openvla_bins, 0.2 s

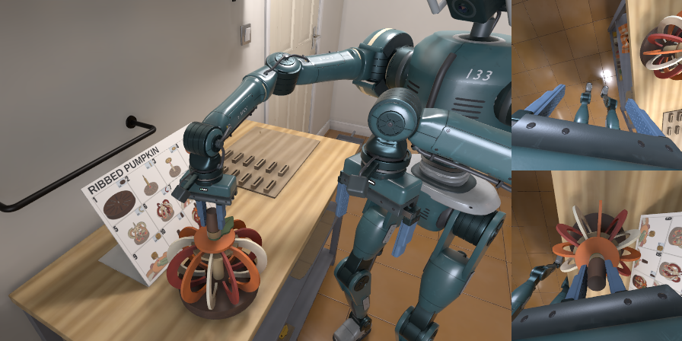R -97 116 751, 2 84 54, -96 -13 24, 31. L 193 98 569, 1 84 54, -58 -44 69, 110. Base. Camera 719, -1 -84 -54

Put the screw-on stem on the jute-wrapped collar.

128 128 129 128 125 126 107 128 128 128 128 128 128 255 128 128 128
